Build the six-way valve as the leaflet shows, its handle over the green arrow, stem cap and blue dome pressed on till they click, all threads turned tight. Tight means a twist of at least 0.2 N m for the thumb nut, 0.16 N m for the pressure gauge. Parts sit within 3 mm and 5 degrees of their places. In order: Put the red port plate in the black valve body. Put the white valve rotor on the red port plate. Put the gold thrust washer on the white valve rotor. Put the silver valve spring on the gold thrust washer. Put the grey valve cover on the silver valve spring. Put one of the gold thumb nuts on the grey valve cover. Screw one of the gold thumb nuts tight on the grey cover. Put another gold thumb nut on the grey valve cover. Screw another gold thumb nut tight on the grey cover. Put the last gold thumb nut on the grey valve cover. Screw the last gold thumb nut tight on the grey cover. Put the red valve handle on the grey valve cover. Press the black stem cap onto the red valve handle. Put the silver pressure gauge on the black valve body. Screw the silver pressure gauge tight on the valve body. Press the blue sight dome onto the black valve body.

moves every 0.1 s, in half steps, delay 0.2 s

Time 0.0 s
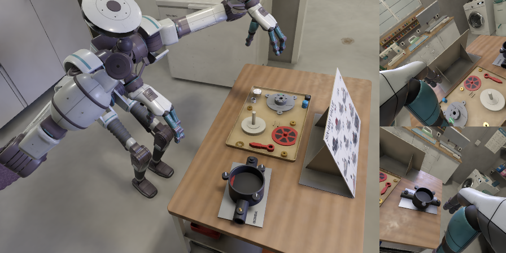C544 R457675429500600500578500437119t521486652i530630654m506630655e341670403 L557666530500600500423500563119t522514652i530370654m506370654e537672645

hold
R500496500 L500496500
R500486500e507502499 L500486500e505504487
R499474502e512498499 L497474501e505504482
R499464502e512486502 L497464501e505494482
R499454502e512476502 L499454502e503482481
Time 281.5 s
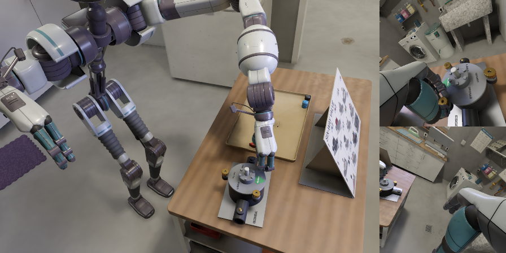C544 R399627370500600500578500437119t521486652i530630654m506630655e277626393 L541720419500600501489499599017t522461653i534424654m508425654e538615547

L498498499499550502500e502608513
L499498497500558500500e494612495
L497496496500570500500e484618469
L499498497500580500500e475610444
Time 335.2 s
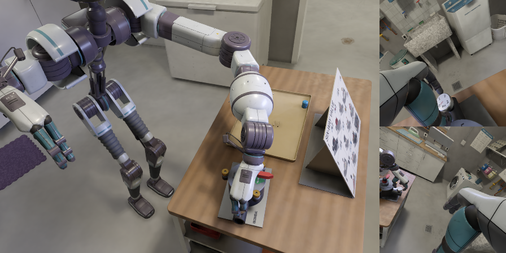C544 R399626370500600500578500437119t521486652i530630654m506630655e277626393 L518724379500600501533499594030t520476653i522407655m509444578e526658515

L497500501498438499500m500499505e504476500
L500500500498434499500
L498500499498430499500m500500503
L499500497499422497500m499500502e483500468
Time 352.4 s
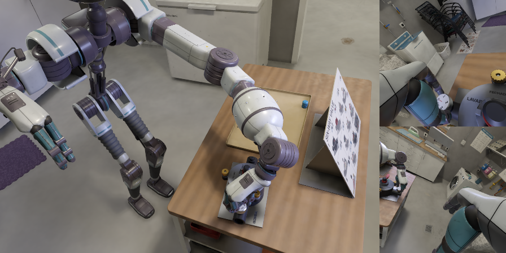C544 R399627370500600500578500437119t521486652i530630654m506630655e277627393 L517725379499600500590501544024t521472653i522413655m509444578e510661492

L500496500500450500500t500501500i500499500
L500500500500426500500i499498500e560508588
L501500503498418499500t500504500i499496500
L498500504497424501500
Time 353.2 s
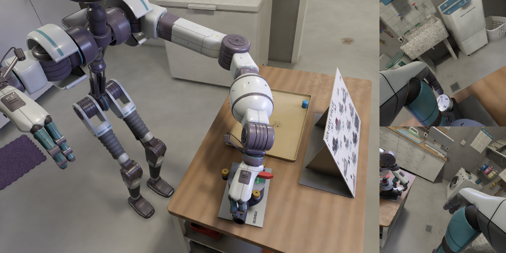C544 R399627370500600500578500437119t521486652i530630654m506630655e277627393 L517724379500600501532499595030t520477653i522408655m509444580e525661514

L502500501498438499500m500501506
L499504502498436499500m500501506
L500500500499432497500e497488489
L500500500501430498500m500500503
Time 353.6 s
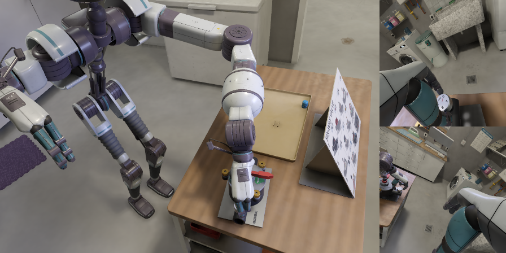C544 R399627370500600500578500437119t521486652i530630654m506630655e277626393 L517725379499600500487500599030t522477654i522407655m509446589e529653518

L501500498501420498500
L500504500501406498500e471508444
L501502498502396496500
L499500497502392496500e443510411
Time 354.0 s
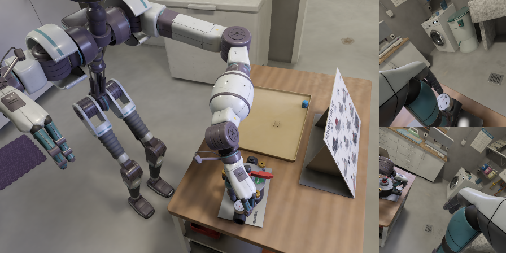C544 R399627370500600500578500437119t521486652i530630654m506630655e277626393 L517724379499600499438500579030t522477654i522407655m509446593e527653514

L499500497504390497500
L498500499504390497500e419516399
L497504501505408498500
L498504499505438496500
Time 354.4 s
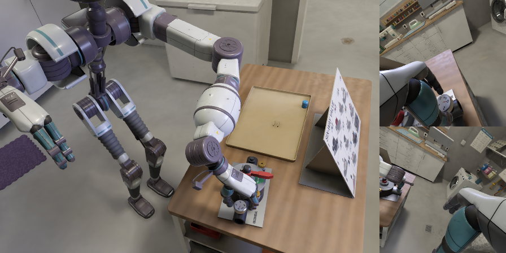C544 R399626370500600500578500437119t521486652i530630654m506630655e277626393 L517724379499600498403499524030t522477654i522407655m509446593e517655499

L499506502504466497500
L499506502
hold
L498500499503500499500
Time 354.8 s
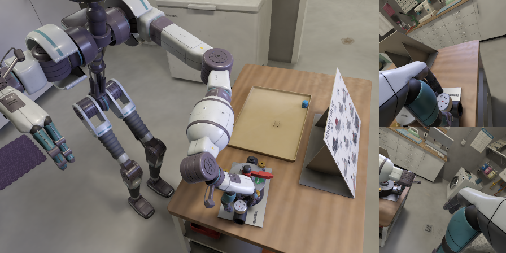C544 R399627370500600500578500437119t521486652i530630654m506630655e277626393 L517725379500600499403500474030t522477654i522407655m509446593e506659487

hold
Lt500499500i500501500
L502500501500502500500t500495500i501505500
L502500501500504500500t500494500i501506500
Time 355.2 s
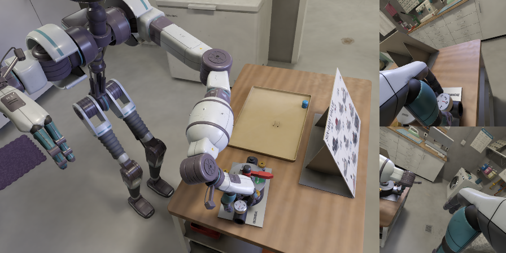C544 R399627370500600500578500437119t521486652i530630654m506630655e277626393 L517725379500600500403500474030t522477654i522407655m509446593e505659485

L502500501500506500500i501506500
L500500500500506500500t499500500i500501500
L500500500500512500500t500495499i501506499m500500499
L497500501500522500500t500490498i501510498m500500496
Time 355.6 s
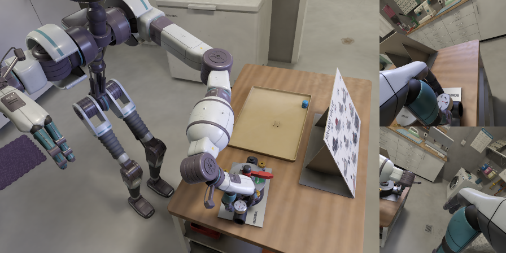C544 R399627370500600500578500437119t521486652i530630654m506630655e277626393 L517725379500600500403500477024t522473654i522411655m509446593e506659486

L499500502500548500500t501487497i502514497e541486542
L500500500500582500500m500500496
L499500502499604502500t500487498i502515497m500500496e575478589
L499500502498612504500i502514497m500500496
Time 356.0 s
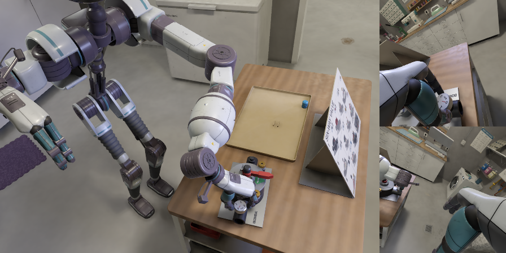C544 R399627370500600500578500437119t521486652i530630654m506630655e277626393 L517725379501600500400501494022t522471653i522412655m509446589e510658490

L499500502498610504500m500500496e563484591
L499500502498608504500m500500496e550482581
L499500502498598504500e538472561
L499500502498584504500t501488497m500500496
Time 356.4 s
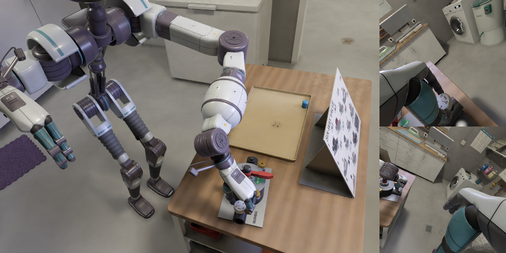C544 R399627370500600500578500437119t521486652i530630654m506630655e277627393 L517725379501600501429500571021t522470653i522412655m509446584e523654507

L499500502498572504500e515490528
L500500500498566504500
L500498500498564504500t501489498m500498498
L500498500498562504500
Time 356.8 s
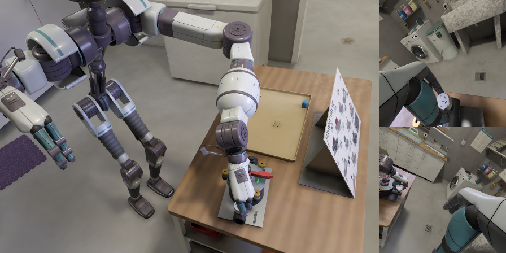C544 R399627370500600500578500437119t521486652i530630654m506630655e277627393 L517725379502600501480500598021t521470653i522412655m509446580e528649516

L498498499498560504500
L498498499501562503500
L498498499499566502500e474550468
L498498499500570500500e462558455
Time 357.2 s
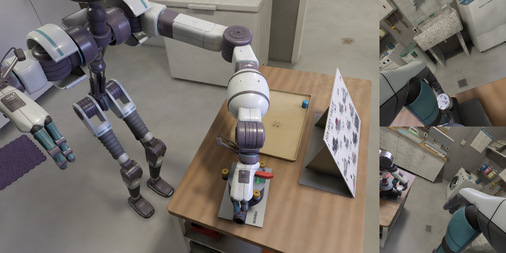C544 R399627370500600500578500437119t521486652i530630654m506630655e277626393 L517725379500600499524501597023t521471653i522412655m509444578e528653517

L500498500500572500500
L500498500502580501500
L500498500503586499500
L498498499501568498500
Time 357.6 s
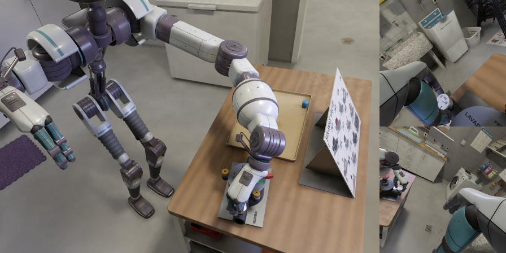C544 R399627370500600500578500437119t521486652i530630654m506630655e277627393 L517725379500600499562501578023t521471653i522413655m509444578e521663508

L498498499501534498500
hold
L499498502503500499500
Lt501487497i501512497
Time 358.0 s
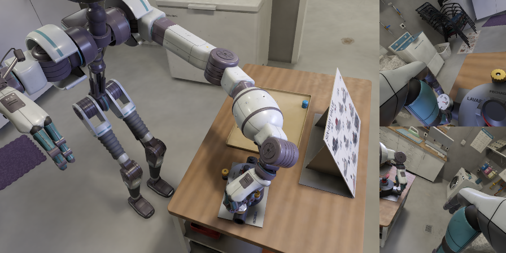C544 R399627370500600500578500437119t521486652i530630654m506630655e277627393 L517726379499600499590501544023t522472653i522413655m509444578e511662493

L500498500t501494499i501506499
L500498500500496500500t501500500i501500500
L499496502500490500500t500501500i500499500
L499494502500482500500
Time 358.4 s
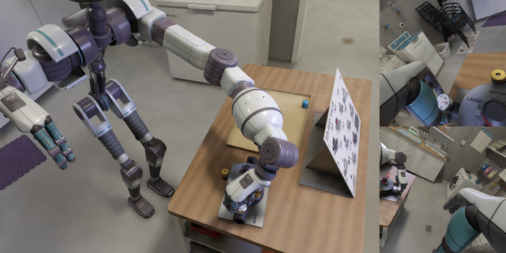C544 R399627370500600500578500437119t521486652i530630654m506630655e277627393 L517726379499600500590501544024t521472653i522413655m509444578e510662492

L502494501500462500500t501500500i499499500e541494551
L502498501500436500500t501500500i500498500
L501500503500420500500t501504500i499496500e565492592
L498502504497422501500t500504500
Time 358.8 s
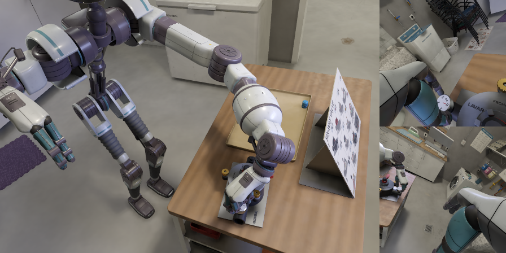C544 R399627370500600500578500437119t521486652i530630654m506630655e277626393 L517725379500600500579500561027t521475653i522411655m509444578e514662497

L499498502497428501500t500503500m500501502
L499500502497432501500t500501500i500499500m500502508
L500502500497434501500t501500500m500502509e525460534
L499502502498438499500e520446522
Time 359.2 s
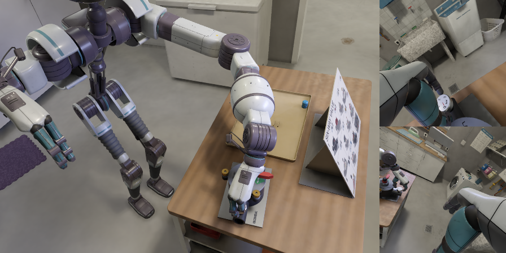C544 R399626370500600500578500437119t521486652i530630654m506630655e277627393 L517724379500600501537499593031t521477653i522408655m509444579e525659513

L501500503498440499500m500500503
L499502502498438499500t499500500m500500504
L500502500500436500500m500500504e499482493
L501500498500434500500m500500504
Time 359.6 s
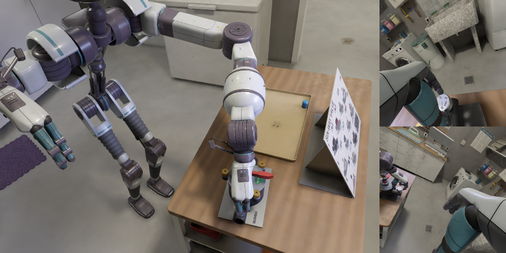C544 R399627370500600500578500437119t521486652i530630654m506630655e277626393 L517725379500600500499500600030t522477653i522408655m509446587e529650517

L501498498501428498500
L500502500502418496500e478504459
L501500498502408496500
L501500498502400496500e455506427
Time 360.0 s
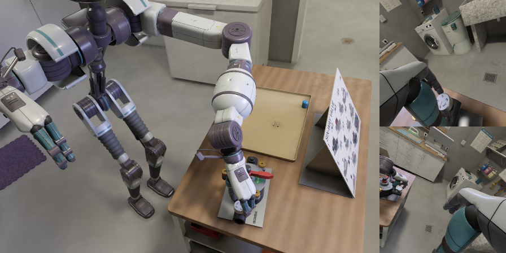C544 R399627370500600500578500437119t521486652i530630654m506630655e277626393 L517725379499600500447499585030t521477653i522408655m509446592e528649515

L499500497502396496500
L499498497502394496500e432514406
L498502499504402497500
L500504500505426496500
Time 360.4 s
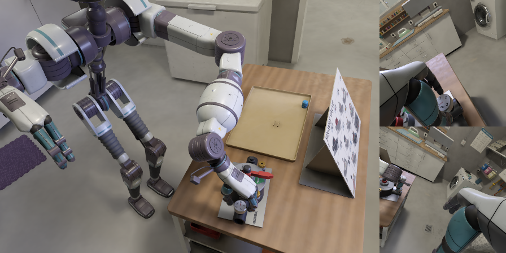C544 R399626370500600500578500437119t521486652i530630654m506630655e277626393 L517724379499600498408499539030t521477653i522408655m509446592e520651502

L499506502506454497500
L499504502504480497500
hold
hold
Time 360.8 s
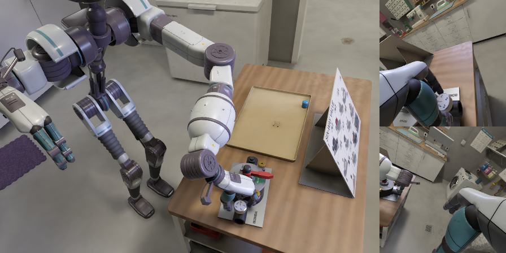C544 R399627370500600500578500437119t521486652i530630654m506630655e277626393 L517725379500600499401500486030t521477653i522408655m509446592e509655489

hold
Lt500497500i500503500
L500502500500504500500t500494500i500505500
L500502500500506500500
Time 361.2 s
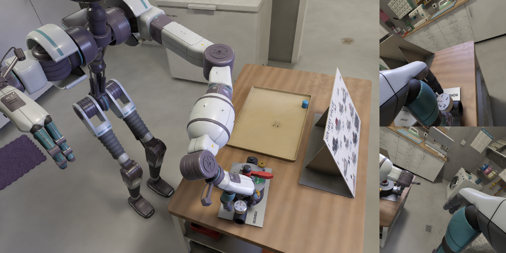C544 R399627370500600500578500437119t521486652i530630654m506630655e277626393 L517725379500600500401500484030t521477653i522408655m509446592e508655488

L502500501500508500500t500495500i500501500e508490506
L500500500500516500500t500495500
L500500500500530500500t501496499i501506499
L500500500500560500500t501492498i502511498m500500497
